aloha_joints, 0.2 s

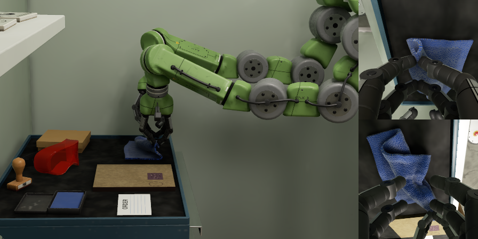R joints -3 24 61 26 151 135 -37, 626 -82 81, 2 34 -94, -100 6 0, 30, tips 18 -23 146, 18 23 146, -18 23 146, -18 -23 146. L joints -10 18 58 37 150 134 -28, 603 19 66, 3 -34 -94, 100 9 0, 1, tips 18 7 147, 18 -10 148, -18 -5 147, -18 5 147. Torso joints 759. Camera 483 1643 518, 3 -97 -24, -100 -4 2
[-0.178, 0.311, 1.008, 0.652, 2.622, 2.347, -0.486, 0.00, 0.018, 0.007, 0.147, 0.018, -0.010, 0.148, -0.018, -0.005, 0.147, -0.018, 0.005, 0.147, -0.055, 0.412, 1.058, 0.446, 2.627, 2.353, -0.651, 0.24, 0.018, -0.023, 0.146, 0.018, 0.023, 0.146, -0.018, 0.023, 0.146, -0.018, -0.023, 0.146, 0.759]

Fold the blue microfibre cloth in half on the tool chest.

[-0.178, 0.300, 1.024, 0.632, 2.638, 2.322, -0.474, 0.00, 0.018, -0.020, 0.131, 0.018, 0.030, 0.122, -0.018, 0.031, 0.121, -0.018, -0.031, 0.121, -0.066, 0.309, 1.074, 0.549, 2.660, 2.286, -0.559, 0.19, 0.018, -0.019, 0.145, 0.018, 0.018, 0.145, -0.018, 0.018, 0.145, -0.018, -0.018, 0.145, 0.764]
